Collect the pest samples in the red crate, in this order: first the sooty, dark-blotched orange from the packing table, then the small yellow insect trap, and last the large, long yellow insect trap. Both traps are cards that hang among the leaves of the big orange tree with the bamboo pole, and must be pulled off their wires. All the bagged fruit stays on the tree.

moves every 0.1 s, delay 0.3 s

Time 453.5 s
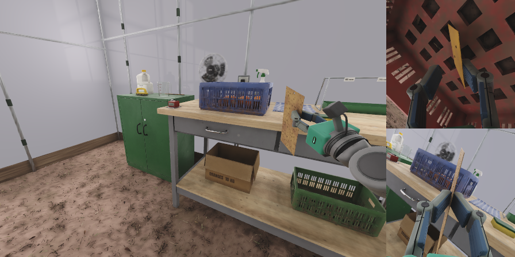C518 R576522358490476596597475503002e627482257 L351749279464588530569547444030e376619243 E500518

R510547492489500493500e500506509 L510458492
R510552491488500492500e498506512 L506450494
R510552491488500492500e498507514 L504446497
R510552491488500493500e498509516 L501444500
R510552490488500493500e498510518 L500445501
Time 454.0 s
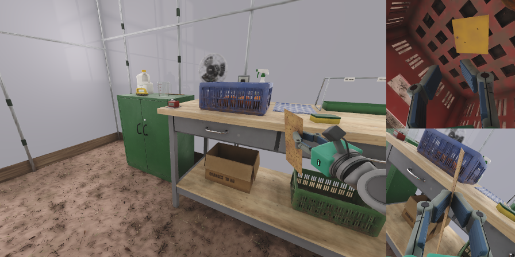C518 R579540355489489599594467507002e628485260 L355734276464588530568547444030e362607242 E500518

R510552490488500493500e497512519 L499445501
R510552491488500492500e495513521 L500444501
R510552491488500492500e494515522 L500444501
R511552490488500493500e494516523 L500444501
R511552490488500493500e493517524 L500446500
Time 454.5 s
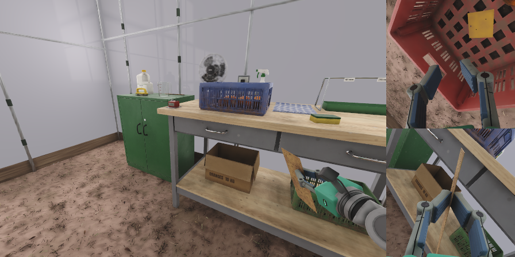C518 R585572350489515598588456517002e627492271 L356702275464588529569547444030e344579237 E500518

R511551490488500492500e492519524 L500449501
R512551488488500492500e492520523 L500461501
R514550487488500492500e491521522 L499474501
R516550486488500492500e493521520 L500487501
R517549485487501492500e493522519
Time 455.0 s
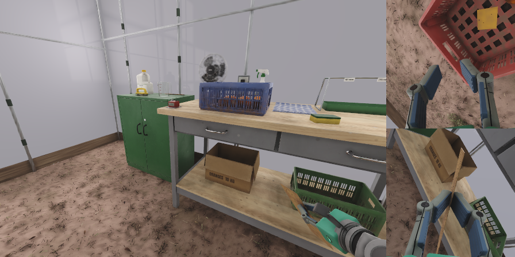C518 R590601344493537593581448527002e624502283 L356676275464588529569547444030e338558229 E500518

R518548484487501493500e492523518
R519547483488500493500e492523517
R521546481488500492500e492525516
R522545480488500492500e493524515
R523544479487500492500e492526514
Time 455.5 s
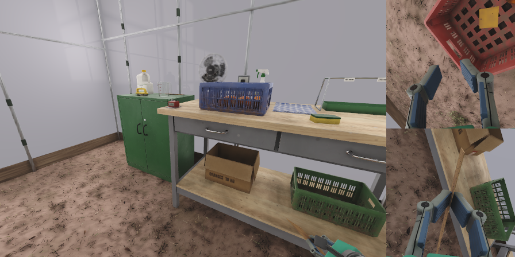C518 R600628336500558582574445539002e620514293 L356673275464588530569547444030e338556227 E500518

R525543479487500492500e493526512
R526541478488501492500e494526511
R527540477488501492500e494527510
R528539475488500492500e494527509
R529538474488500493500e495528507
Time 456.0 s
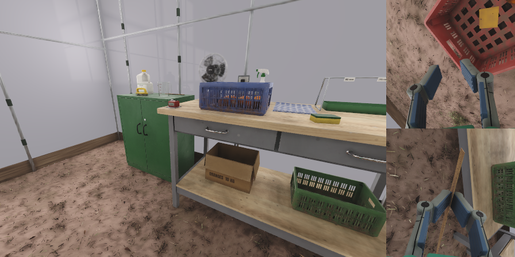C518 R612652325510574567565445552002e617529300 L356673275464588530569547444030e338556227 E500518

R530537474488500493500e495528506
R530536474488500492500e494531505
R530534474489500492500e494531504 Le500501500
R529532475489500493500e493531503
R522524482492501495500
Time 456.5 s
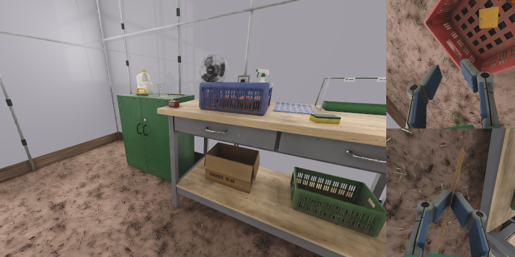C518 R628673312521585549558449564002e615545303 L356673275464588530569547444030e338556227 E500518

R514515488495501497500
R507506494497500498500
hold
R500499500
hold
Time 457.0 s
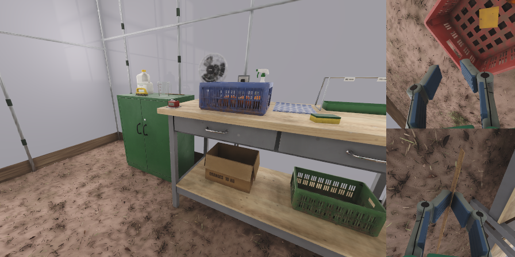C518 R638685303528588538554453570002e613555304 L356673275464588530569547444030e338556227 E500518

hold
hold
R500500500
hold
R501500500
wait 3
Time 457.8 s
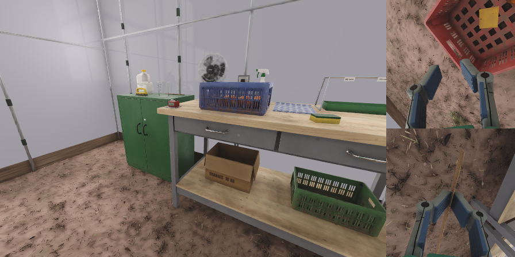C518 R638685304528588537553453570002e613556304 L356673275464588530569547444030e338556227 E500518

B500500501
B500499504
B500498508
B500497513
B500496518
B499495523
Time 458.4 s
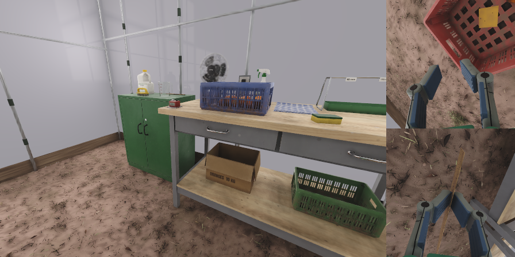C518 R638685304529588537553453570002e613556304 L356673275464588530569547444030e338556227 E500518

B499495527
B499494531
R500499500 B500493535
B500492540
B500491544
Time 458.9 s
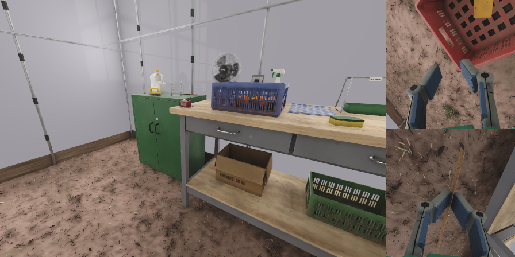C518 R638685304528588537553453570002e613556304 L356673275464588530569547444030e338556227 E500518

B499490548
B499489551
B499489555
B499488558
B499487562
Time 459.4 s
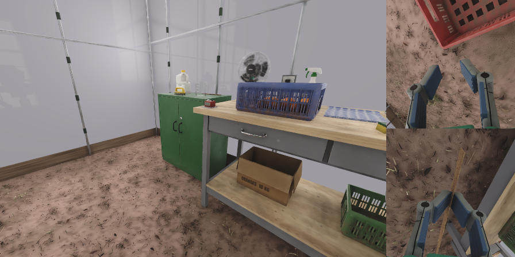C518 R638685304528588537553453570002e613556304 L356673275464588530569547444030e338556227 E500518

B500486566
B500486568
B499486571
B499485573
B500484576
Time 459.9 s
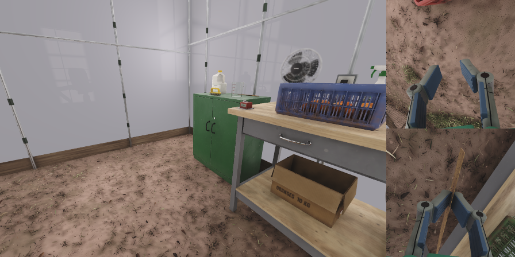C518 R638685304528588537553453570002e613556304 L356673275464588530569547444030e338556227 E500518

B500484579
B499484581
B499483582
B499483584
B500482586
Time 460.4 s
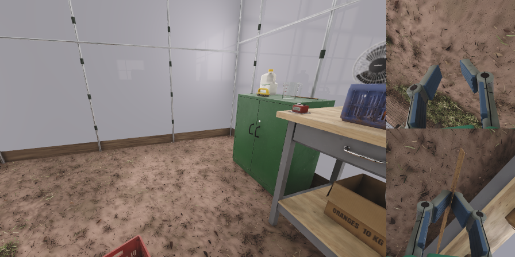C518 R638685304528588537554453570002e613556304 L356673275464588530569547444030e338556227 E500518

B500482586
B500482587
B499482588
B499482588
B499482588
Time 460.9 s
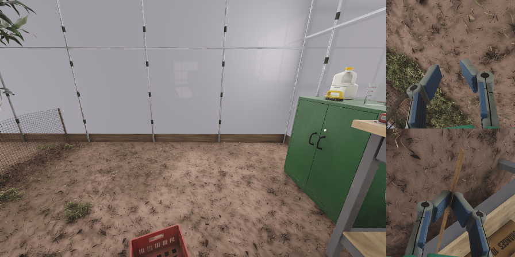C518 R638685304528588537554453570002e613556304 L356673275464588530569547444030e338556227 E500518

B500482588
B500482588
B500483586
B499483586
B499483585
